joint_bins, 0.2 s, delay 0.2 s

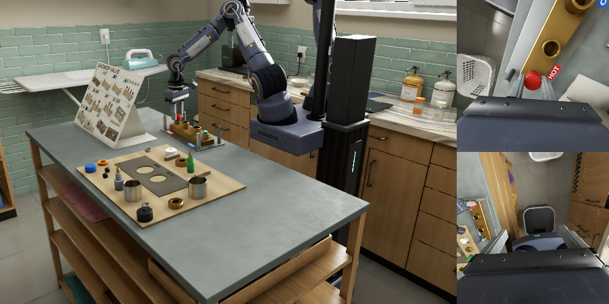R joints -50 31 0 74 -13 90 51, 371 70 347, 0 0 -100, 0 -100 0, 110. L joints -23 53 -77 104 47 52 132, 409 398 66, 0 0 -100, -32 95 0, 34. Torso joints 562. Base. Camera -947 1272 563, 70 -60 -38, -65 -76 1

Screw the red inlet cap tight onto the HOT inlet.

128 128 128 128 128 128 128 255 132 118 139 128 113 120 80 55 128 128 128 128
